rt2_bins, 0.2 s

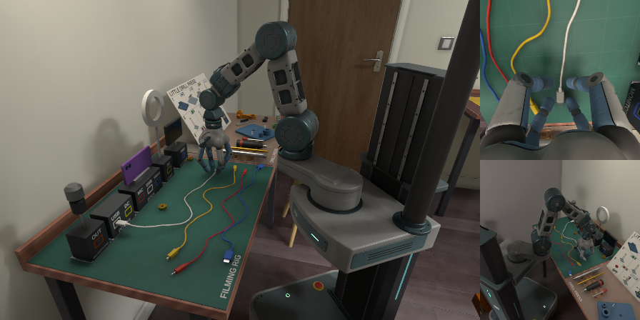R 328 -364 833, 1 2 -100, 14 -99 -2, 39, tips 0 -29 157, 29 0 158, 0 29 157, -29 0 157. Base. Camera 551 588 1361, -29 -84 -46, -95 32 0

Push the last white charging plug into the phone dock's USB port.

0 129 128 121 128 128 128 201 128 132 128 124 128 128 128 124 128 132 128 128 128 128 128
